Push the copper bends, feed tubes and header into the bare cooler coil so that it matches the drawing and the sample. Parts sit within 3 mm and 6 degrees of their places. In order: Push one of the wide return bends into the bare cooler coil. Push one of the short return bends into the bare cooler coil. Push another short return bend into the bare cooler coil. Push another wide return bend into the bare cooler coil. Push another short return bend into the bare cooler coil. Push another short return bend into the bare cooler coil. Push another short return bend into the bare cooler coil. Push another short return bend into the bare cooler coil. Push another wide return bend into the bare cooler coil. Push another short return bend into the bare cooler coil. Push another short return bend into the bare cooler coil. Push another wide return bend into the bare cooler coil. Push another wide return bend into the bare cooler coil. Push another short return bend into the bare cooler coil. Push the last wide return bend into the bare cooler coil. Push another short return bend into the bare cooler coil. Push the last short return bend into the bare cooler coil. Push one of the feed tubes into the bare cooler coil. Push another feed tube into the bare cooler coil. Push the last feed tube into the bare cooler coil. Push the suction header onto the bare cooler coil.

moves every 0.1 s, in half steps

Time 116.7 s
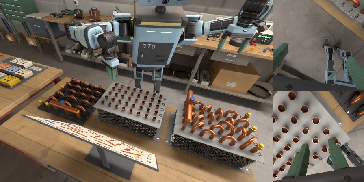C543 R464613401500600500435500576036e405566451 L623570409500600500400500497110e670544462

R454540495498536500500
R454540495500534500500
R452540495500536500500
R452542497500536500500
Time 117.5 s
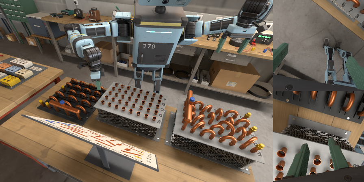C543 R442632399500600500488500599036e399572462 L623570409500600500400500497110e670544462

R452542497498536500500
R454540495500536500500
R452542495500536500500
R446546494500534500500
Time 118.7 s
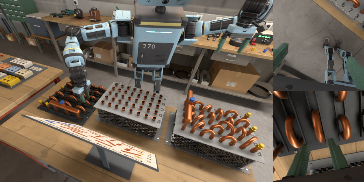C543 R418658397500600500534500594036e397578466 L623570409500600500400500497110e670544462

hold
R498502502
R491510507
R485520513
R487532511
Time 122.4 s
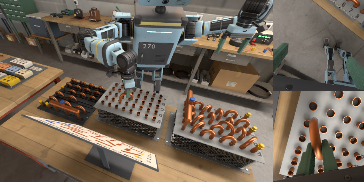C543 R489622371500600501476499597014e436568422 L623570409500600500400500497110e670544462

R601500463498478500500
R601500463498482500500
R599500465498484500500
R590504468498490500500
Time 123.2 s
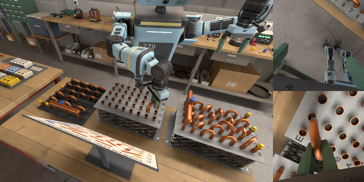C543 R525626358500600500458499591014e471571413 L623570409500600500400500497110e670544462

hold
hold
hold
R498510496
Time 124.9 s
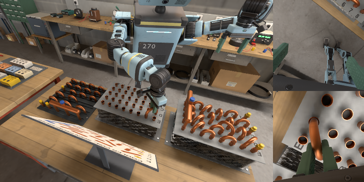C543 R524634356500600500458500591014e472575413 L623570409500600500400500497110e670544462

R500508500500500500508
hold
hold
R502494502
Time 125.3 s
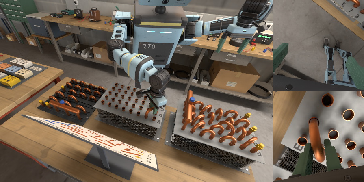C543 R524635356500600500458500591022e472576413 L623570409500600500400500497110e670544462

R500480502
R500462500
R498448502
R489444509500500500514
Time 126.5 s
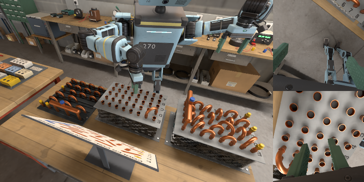C543 R496620382500600499475501597036e432567425 L623570409500600500400500497110e670544462

R419502573502522500500
R419502573502522500500
R421502573502522500500
R421502573502520500500
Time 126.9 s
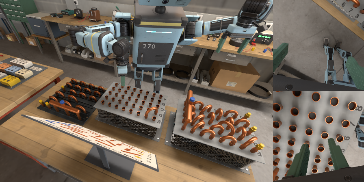C543 R479620398500600499491501600036e414568439 L623570409500600500400500497110e670544462

R421508571502520500500
R421516569502522500500
R423526569502522500500
R425536567502522500500
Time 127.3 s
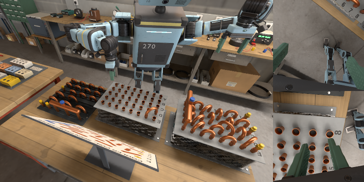C543 R462623413500600499507500600036e400570459 L623570409500600500400500497110e670544462

R430550563500520500500
R434560558500520500500
R438568554502520500500
R444574550500520500500
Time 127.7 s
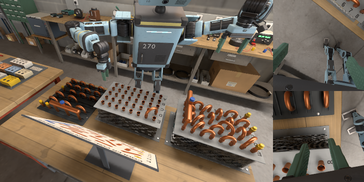C543 R448635427500600500522500597036e393572480 L623570409500600500400500497110e670544462

R447578547500518502500
R451578545500516502500
R457574539500510500500
R466566532500504500500
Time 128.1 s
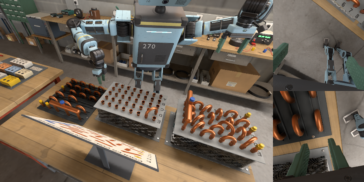C543 R437652436500600500533500594036e391572492 L623570409500600500400500497110e670544462

R479552519500502500500
R489538507
R498520502
hold
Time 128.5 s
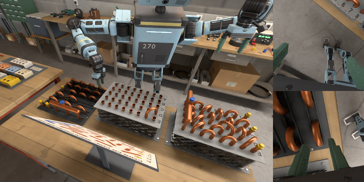C543 R434661439500600500534500594036e391572493 L623570409500600500400500497110e670544462

hold
R498514500
R498528500
R498536502
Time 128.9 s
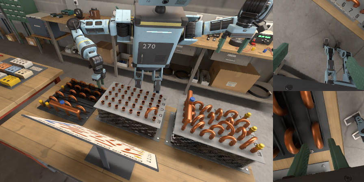C543 R434664439500600500534500594036e391573492 L623570409500600500400500497110e670544462

R496538500
R496534500
R496526502
R498514502
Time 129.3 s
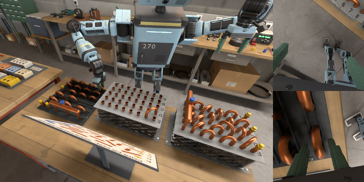C543 R433671439500600500534500594036e392575489 L623570409500600500400500497110e670544462

hold
hold
R500500500500500500464
hold
hold
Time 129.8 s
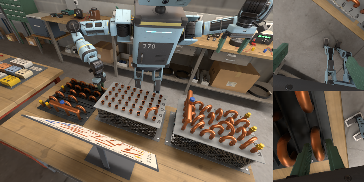C543 R433671439500600500534500594021e392575489 L623570409500600500400500497110e670544462

hold
hold
hold
R500498500
R500480500
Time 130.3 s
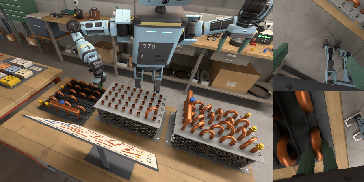C543 R433671439500600500534500594014e392575489 L623570409500600500400500497110e670544462

R500458498
R504432496
R511412493e498490530 Le502500500
R523404484
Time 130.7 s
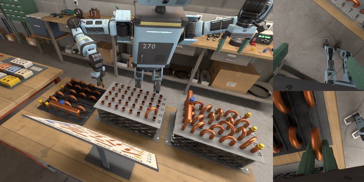C543 R435655438500600499534501594014e391572494 L623570409500600500400500497110e670544462

R536404474
R548414467
R559424458
R569436453
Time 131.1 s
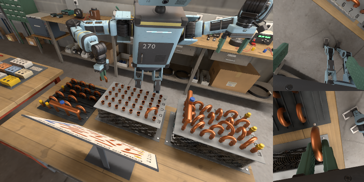C543 R446637430500600500534500594014e392572487 L623570409500600500400500497110e670544462

R578444449
R582454449
R586462448e540490388
R590474448e550488389
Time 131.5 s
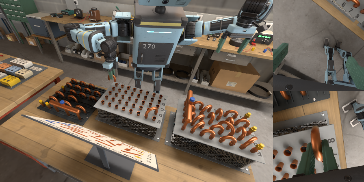C543 R464628419500600500534500594014e398571463 L623570409500600501400500497110e670544462

R592482448e557492396
R594490450e565496402
R595496452e570498409
R595500452e576500415
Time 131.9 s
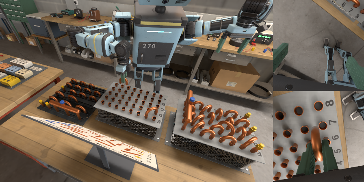C543 R484626408500600500534500594014e412570441 L623570409500600501400500497110e670543462

R596498450e579498423
R594500450e585498430
R594500450
R593500452
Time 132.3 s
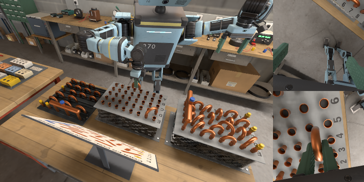C543 R504626397499600500534500594014e431570425 L623570409500600501400500497110e670544462

R595498452
R596500450
R591502452
R583506455
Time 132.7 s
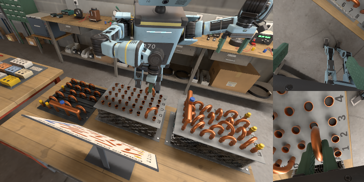C543 R525626386499600500534500594014e452571416 L623570409500600500400500497110e670544462

R569512463
R542520477
R515526489
R502520496
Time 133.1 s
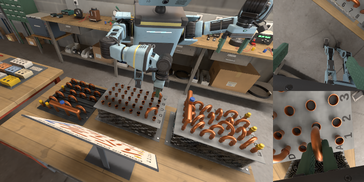C543 R532630382500600500534500594014e463573414 L623570409500600500400500497110e670544462

hold
hold
hold
R500506502
R500512502
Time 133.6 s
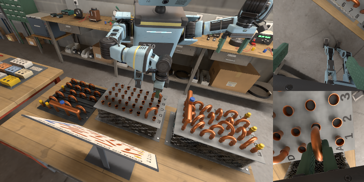C543 R532632382500600500534500594014e463573414 L623570409500600500400500497110e670544462

R500514502
R500512500
R500514500
R500516500
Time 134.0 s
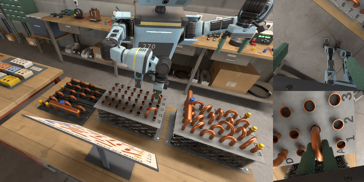C543 R532635382500600500534500594014e463575414 L623570409500600500400500497110e670544462

R500518500
R500518500
hold
R500506500
hold
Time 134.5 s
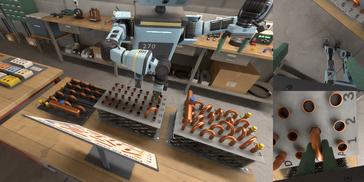C543 R532637382500600500534501594014e463576414 L623570409500600500400500497110e670544462

hold
R500506500500500500510
hold
hold
L500498500
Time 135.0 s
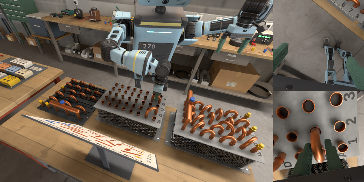C543 R532638382500600500534500594024e463577414 L623570409500600501400500497110e670544462

R500488500
R500472500
R498454502500500500512
R494442504
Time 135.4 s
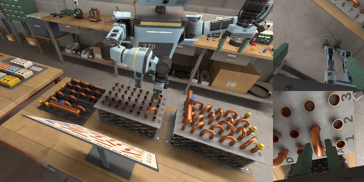C543 R532632382500600499534501594031e463574414 L623570409500600500400500497110e670544462

R471444514
R440454532e433470514
R415472544
R404488550
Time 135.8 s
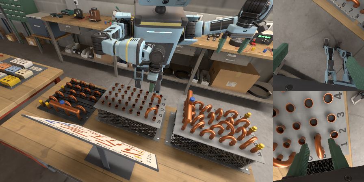C543 R521622388500600499534501594036e450568416 L623570409500600500400500497110e670544462

R402498552
R402500552
R402502552502500500500
R402502552
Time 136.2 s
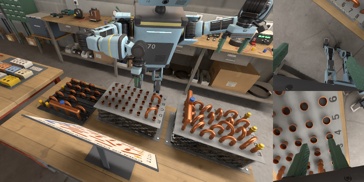C543 R500622399500600499534501594036e428569427 L623570409500600500400500497110e670544462

R400506553
R402510554e417500579
R402516552e420500587
R404520550
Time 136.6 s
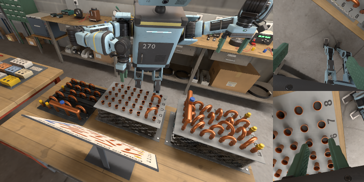C543 R482623410500600499534501594036e410569444 L623570409500600500400500497110e670544462

R406528550
R407532548
R409540548
R411544546
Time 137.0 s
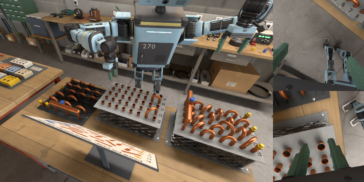C543 R461629420500600500534500594036e397572467 L623570409500600500400500497110e670544462

R413548546
R413548546
R413550546
R413550546
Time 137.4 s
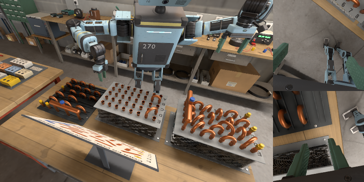C543 R440641432500600500534500594036e392572490 L623570409500600500400500497110e670544462

R413550546
R413550544e503490580
R419548543e505492569
R429546537e507492549
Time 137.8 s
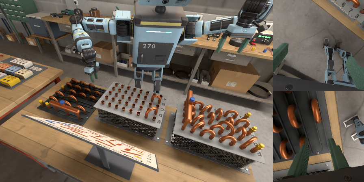C543 R422652442501600500534500594036e392569507 L623570409500600500400500497110e670543462

R448544529e504494526
R473538514e502502504
R490528505
hold
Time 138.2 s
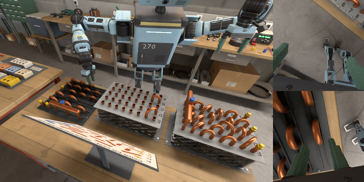C543 R414660446500600500534500594036e393569510 L623570409500600501400500497110e670544462

hold
hold
hold
R498514500
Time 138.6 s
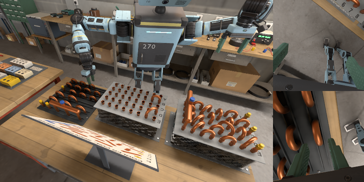C543 R414661446500600500534500594036e393569510 L623570409500600500400500497110e670544462

R496528500
R496538502
R496540502
R496534502
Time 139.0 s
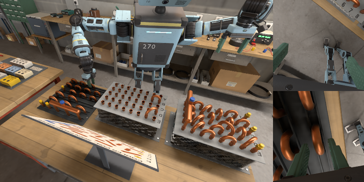C543 R413669446500600500534500594036e392570506 L623570409500600500400500497110e670544462

R496526502
R498514502
hold
R500500500
R500500500500500500464
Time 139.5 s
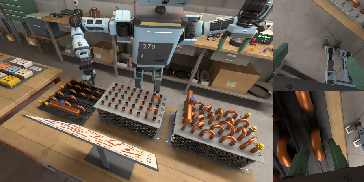C543 R413671447500600500534500594036e392570504 L623570409500600500400500497110e670544462

hold
R500500500
hold
R500496500
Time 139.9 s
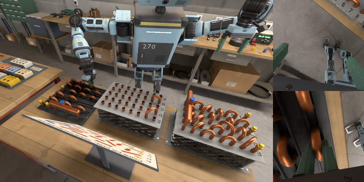C543 R413671447500600500534500594014e392570504 L623570409500600500400500497110e670544462

R500480498
R506458494
R523434484500498500500
R542420473500492500500
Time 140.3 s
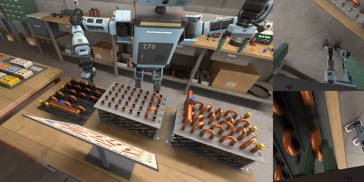C543 R415663445500600500533500594014e392569507 L623570409500600500400500497110e670544462

R555414462500482500500
R559416458500472500500
R559420458500466500500
R559424458500464500500
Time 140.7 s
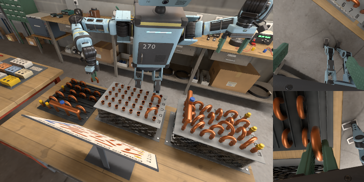C543 R427645436500600499515501599014e392569502 L623570409500600500400500497110e670544462

R563430454500462500500
R567438450502462500500
R574448447502462500500
R578458445500462500500e517502395
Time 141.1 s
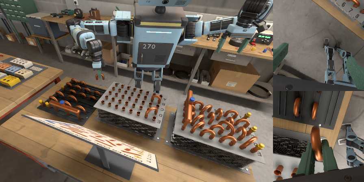C543 R441631426500600500487500599014e392572484 L623570409500600500400500497110e670544462

R582470443498462500500e525496393
R584478442500462500500
R584490442500462500500
R586496440500462498500
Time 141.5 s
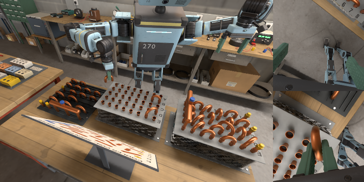C543 R459626413500600500459500591014e399571460 L623570409500600501400500497110e670544462

R586500440500464498500
R586500440498464500500
R586498440498462500500e568496416
R586498440498462500500e571494423
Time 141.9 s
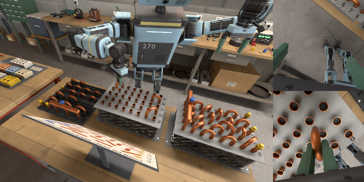C543 R476626401500600500438500578014e413572440 L623570409500600500400500497110e670543462

R584500440498462500500e575496429
R584502442500462500500
R586498440500462498500
R586498440498462498500
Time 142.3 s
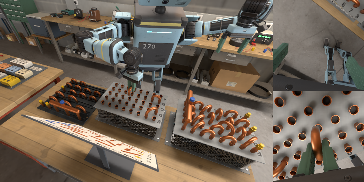C543 R496626386500600501416500554014e431571425 L623570409500600500400500497110e670544462

R588500438498466500500
R588502438498472500500
R582506441498482500500
R570510449498492500500
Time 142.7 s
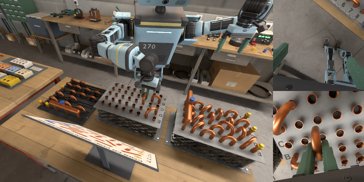C543 R515626373500600500406500535014e452572416 L623570409500600500400500497110e670544462

R544520469
R519528485
R502522494
hold
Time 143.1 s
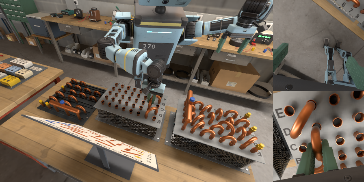C543 R521631368500600500406500534014e460574414 L623570409500600500400500497110e670544462

R498500500500500500500
hold
hold
R498508502
R498514502
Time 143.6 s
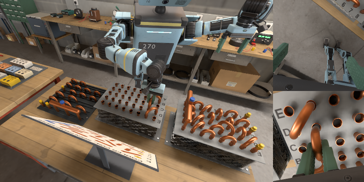C543 R521631369500600500406500534014e460574414 L623570409500600500400500497110e670544462

R500514502
R500512500
R500514500
R500514500
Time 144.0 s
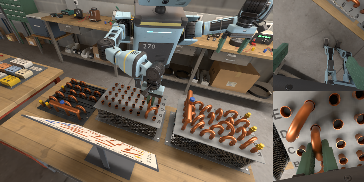C543 R521634369500600500406500534014e460576414 L623570409500600500400500497110e670544462

R500516500
R500518500
R500512500
hold
